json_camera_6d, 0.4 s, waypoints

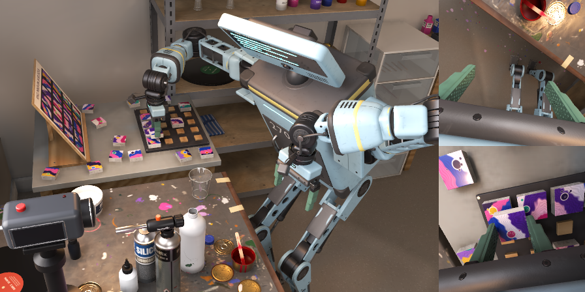R -239 -60 1722, -7 81 58, -32 -57 76, 45. L 200 128 1239, -6 80 59, -60 -50 62, 110. Base. Camera 1026, 5 -81 -58
{"right": {"position": [-0.239, -0.060, 1.722], "rotation": [-0.946, 0.133, -0.297, -0.318, -0.570, 0.758], "gripper": 0.045}, "left": {"position": [0.200, 0.128, 1.239], "rotation": [-0.795, 0.320, -0.515, -0.603, -0.501, 0.620], "gripper": 0.110}, "base": [0.000, 0.000, 0.000]}

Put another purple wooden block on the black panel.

{"right": {"position": [-0.193, -0.050, 1.719], "rotation": [-0.953, 0.129, -0.273, -0.296, -0.575, 0.763], "gripper": 0.033}, "left": {"position": [0.200, 0.128, 1.239], "rotation": [-0.796, 0.318, -0.515, -0.604, -0.489, 0.630], "gripper": 0.110}, "base": [0.000, 0.000, 0.001]}
